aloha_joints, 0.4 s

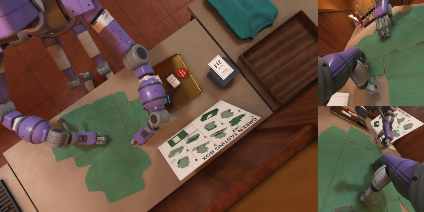R joints 80 33 -56 91 67 -60 -21, 551 -51 16, 2 3 -100, 46 89 3, 96, tips 16 -11 123, 21 106 124, 4 106 126, -13 107 122. L joints 89 25 -40 45 85 -71 -70, 652 169 14, 4 -10 -99, -35 93 -10, 29, tips 16 -16 107, 16 -77 107, 6 -43 74, -10 -40 66. Torso joints 334. Base. Camera 711 245 1179, -14 6 -99, 42 91 0
[1.545, 0.432, -0.707, 0.793, 1.489, -1.234, -1.215, 0.30, 0.016, -0.016, 0.107, 0.016, -0.077, 0.107, 0.006, -0.043, 0.074, -0.010, -0.040, 0.066, 1.388, 0.574, -0.972, 1.587, 1.176, -1.042, -0.360, 1.00, 0.016, -0.011, 0.123, 0.021, 0.106, 0.124, 0.004, 0.106, 0.126, -0.013, 0.107, 0.122, 0.334, 0.000, 0.000, 0.000]

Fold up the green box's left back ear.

[1.542, 0.400, -0.706, 0.736, 1.485, -1.212, -1.253, 0.30, 0.017, -0.016, 0.106, 0.016, -0.077, 0.107, 0.006, -0.043, 0.074, -0.010, -0.040, 0.066, 1.391, 0.560, -0.986, 1.558, 1.170, -1.054, -0.364, 1.00, 0.016, -0.012, 0.123, 0.021, 0.106, 0.124, 0.003, 0.112, 0.125, -0.013, 0.107, 0.122, 0.334, 0.000, 0.000, 0.000]
